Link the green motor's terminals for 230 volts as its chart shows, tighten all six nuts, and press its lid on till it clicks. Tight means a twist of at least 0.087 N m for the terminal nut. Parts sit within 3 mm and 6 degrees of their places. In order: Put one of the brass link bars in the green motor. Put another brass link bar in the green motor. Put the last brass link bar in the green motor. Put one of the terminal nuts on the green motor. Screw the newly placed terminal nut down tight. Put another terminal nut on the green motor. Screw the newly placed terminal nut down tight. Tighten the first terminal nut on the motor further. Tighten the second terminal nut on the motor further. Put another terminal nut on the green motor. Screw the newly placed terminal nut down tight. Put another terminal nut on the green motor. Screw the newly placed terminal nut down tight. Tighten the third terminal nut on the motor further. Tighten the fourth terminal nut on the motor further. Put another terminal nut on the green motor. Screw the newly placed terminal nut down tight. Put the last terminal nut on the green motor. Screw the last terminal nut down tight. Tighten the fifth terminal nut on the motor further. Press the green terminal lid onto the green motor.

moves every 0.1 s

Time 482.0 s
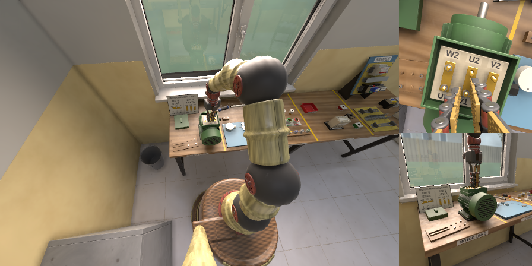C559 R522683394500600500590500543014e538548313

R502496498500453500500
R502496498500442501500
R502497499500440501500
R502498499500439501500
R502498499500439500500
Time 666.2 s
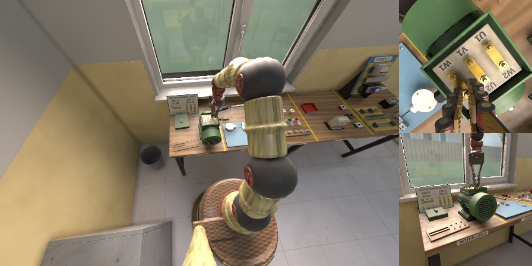C559 R530684403500600500413501550007e541552319

hold
hold
hold
R501499500501509501500
R501499499501518500500
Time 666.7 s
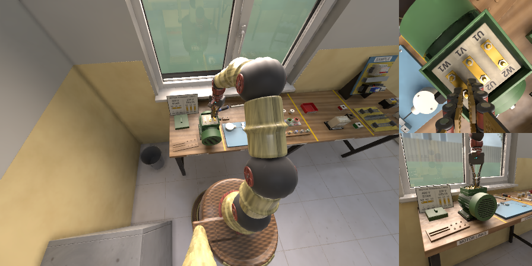C559 R530684403500600500417500556006e541552319

R501499500501522500500
R501499500500521500500
R501499500500517501500
R501499500500513500500
R501499500501508500500
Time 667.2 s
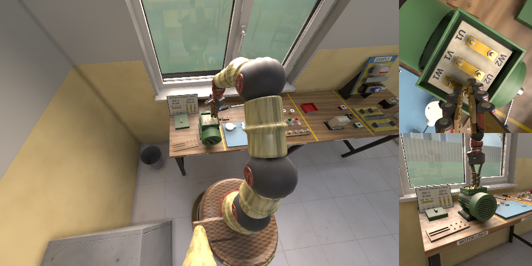C559 R530684403500600500436501577007e541552320

hold
hold
R501499500500501500510
R501499500500501500507
hold
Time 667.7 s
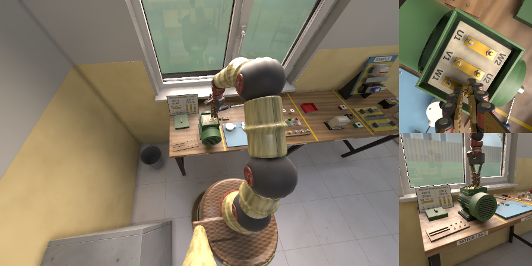C559 R530684403500600500437501578008e541552320

hold
hold
hold
hold
hold
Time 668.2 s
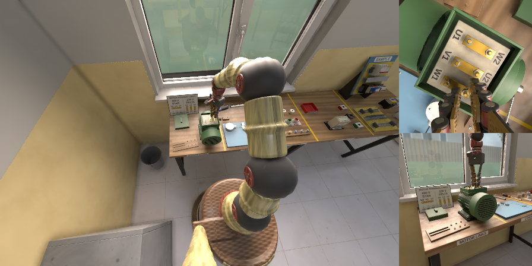C559 R530684403500600500438500578014e541552319

R501488498500500500516
R499477499
R488469503501497500500
R474471505500493500500
R456482510500488500500
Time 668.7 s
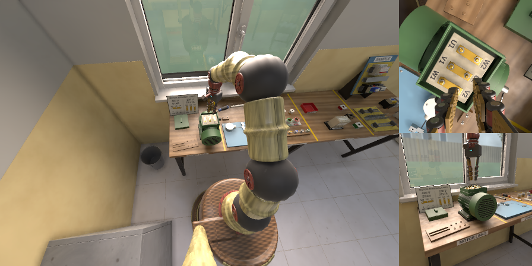C559 R522673404500600500433500574027e539549316

R444495514500482500500
R438507515500474501500
R437514515500468501500
R440520514500464501500
R442524513500461501500
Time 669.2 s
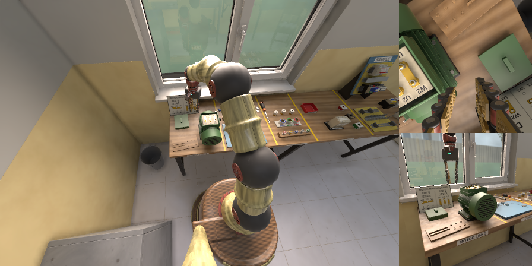C559 R491679412501600500405501530030e525558324

R445530512500464501500
R448535511501469501500
R456538510501476502500
R466538507501482502500
R477535505501489501500
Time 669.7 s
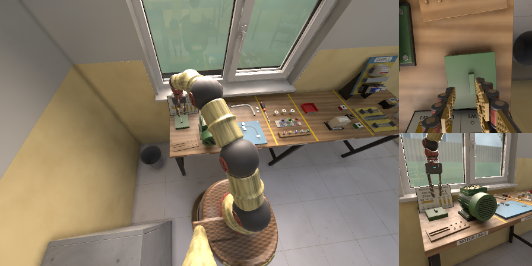C559 R468698417501600499401501485030e510576334

R486532503501494501500
R493525501
R498518500
R500508499
R502503499
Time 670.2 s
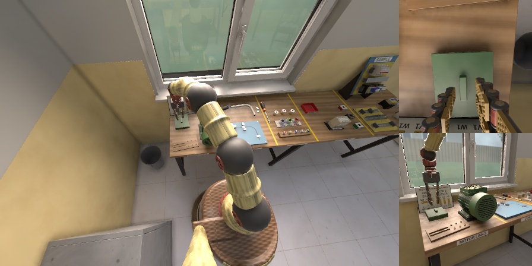C559 R464708418500600500402500482030e506584337

hold
hold
R502507502
R502515504
R503521505
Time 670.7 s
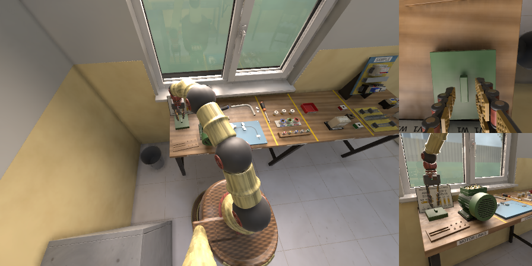C559 R465713420500600500402500482030e506587339

R503519506
R503515503
R502511500
R501508498
R501508498
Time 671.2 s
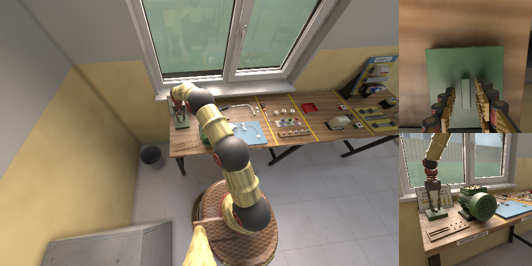C559 R465721421500600500402500482030e505593342

R501506499
R501504499
R501502500
R501502499500500500470
hold
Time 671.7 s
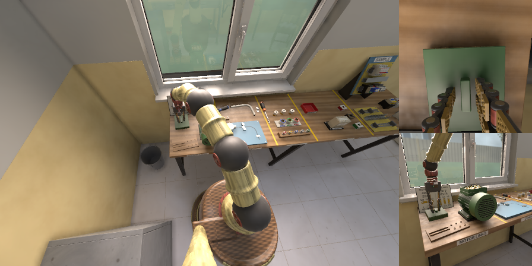C559 R465722421500600500402500482030e505595343

hold
hold
hold
hold
hold
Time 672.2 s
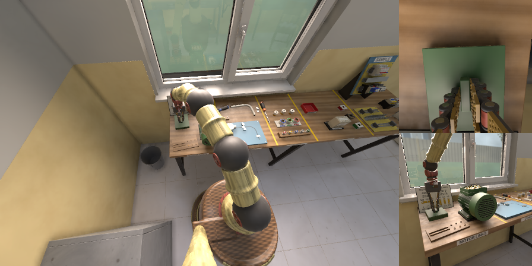C559 R465723421500600500402500482014e505595343

hold
hold
hold
hold
hold
R501490498
